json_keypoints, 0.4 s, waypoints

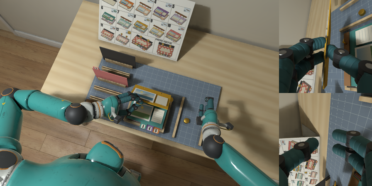R 466 -298 966, 76 11 -64, -63 -10 -77, 19, tips 0 -18 146, 12 17 147, -12 17 146. L 376 -44 1011, 54 -75 -39, -63 -4 -78, 0, tips 0 7 145, 12 -6 146, -12 -5 146. Base. Camera 164 -121 1839, 29 10 -95, 31 -95 0
{"right": {"points": [374.3, -311.0, 1043.2, 477.8, -295.8, 981.2, 453.4, -299.8, 951.5], "thumb": [0.0, -18.5, 145.6], "index": [11.5, 17.4, 146.8], "middle": [-11.5, 17.3, 146.4]}, "left": {"points": [311.6, 45.7, 1058.4, 369.8, -44.4, 1003.7, 382.4, -43.5, 1019.2], "thumb": [0.0, 7.2, 144.5], "index": [11.5, -6.0, 145.7], "middle": [-11.5, -5.0, 145.9]}, "base": [0.0, 0.0, 0.000]}

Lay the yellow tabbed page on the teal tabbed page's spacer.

{"right": {"points": [374.5, -310.5, 1042.9, 478.0, -295.5, 980.9, 453.4, -299.5, 951.1], "thumb": [0.0, -18.7, 145.0], "index": [11.5, 17.6, 146.2], "middle": [-11.5, 17.4, 146.4]}, "left": {"points": [261.5, 39.5, 968.4, 339.4, -49.5, 945.8, 343.8, -48.4, 965.2], "thumb": [0.0, -16.7, 129.8], "index": [11.5, 11.4, 136.4], "middle": [-11.5, 14.1, 135.2]}, "base": [0.0, -0.2, 0.000]}
